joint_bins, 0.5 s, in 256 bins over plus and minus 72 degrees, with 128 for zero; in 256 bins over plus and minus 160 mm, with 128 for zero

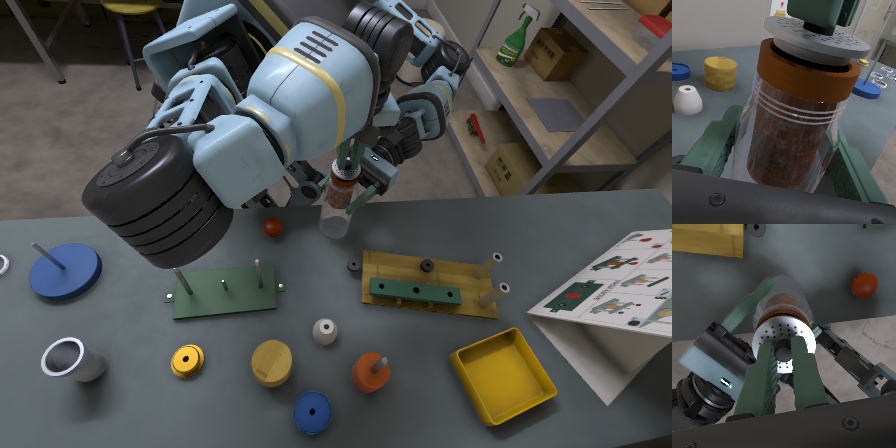R joints 152 63 -89 139 -60 98 -52, 319 -247 218, -1 -1 -100, -77 -64 1, 14. L joints 104 4 -93 101 -54 14 -57, 316 -256 126, -32 -94 -15, -95 32 0, 66. Torso joints 330. Base. Camera 426 -653 638, -14 54 -83, 90 42 13

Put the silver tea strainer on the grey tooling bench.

128 146 129 118 124 141 131 25 128 128 128 128 128 128 128 128 128 128 128 128
